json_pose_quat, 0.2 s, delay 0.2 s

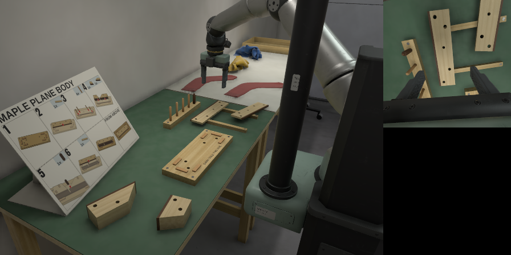R 405 544 954, 0 0 -100, -8 -100 0, 84. Camera -656 66 1365, 77 42 -47, 48 -88 1
{"arm": {"position": [0.405, 0.544, 0.954], "rotation": [0.001, -0.999, 0.040, 0.001], "gripper": 0.084}}

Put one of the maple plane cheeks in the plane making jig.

{"arm": {"position": [0.400, 0.552, 0.890], "rotation": [0.000, -1.000, 0.031, 0.001]}}
